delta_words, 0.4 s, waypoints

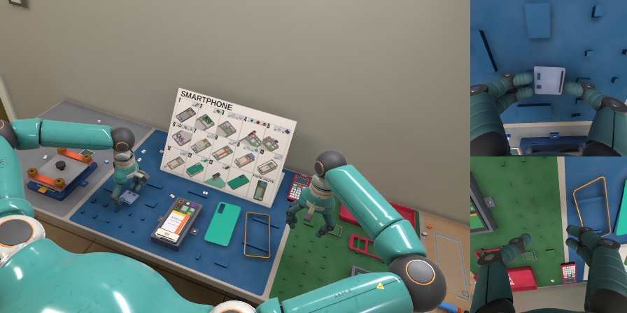R 268 753 603, -1 100 2, -90 -2 44, 56, tips 0 -37 145, 12 36 147, -12 36 147. L -268 869 782, -2 100 0, -43 -1 -90, 44, tips 0 31 130, 12 -30 131, -12 -30 131. Base. Camera 881, 6 65 76, 100 -9 0

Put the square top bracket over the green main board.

R right 0 open 1t500500500i500500500m500500500 L down 6 tipaway 0 close 8t500493500i500505499m500505500 B500500500
